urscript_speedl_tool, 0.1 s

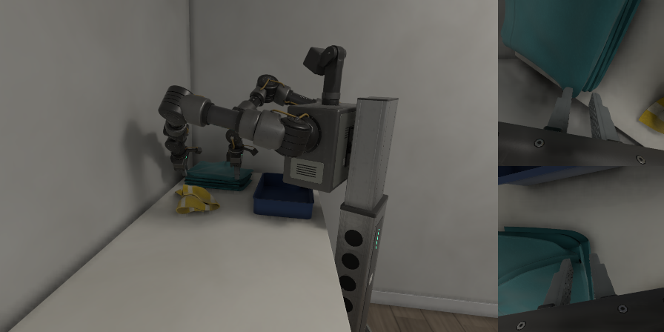R -42 418 1317, 4 97 25, -6 25 -97, 24. L -291 417 1355, 4 80 60, -5 60 -80, 24. Base. Camera 503, 1 27 96, 100 -3 0

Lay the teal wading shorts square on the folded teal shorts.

speedl(in_tool([0.001, 0.009, -0.047, -0.19, -0.07, -0.11]), a=5) # right
rq_move(200) # right
speedl(in_tool([0.002, 0.003, -0.061, -0.13, -0.10, -0.13]), a=5) # left
rq_move(200) # left
set_base([0.000, 0.000, 0.00])
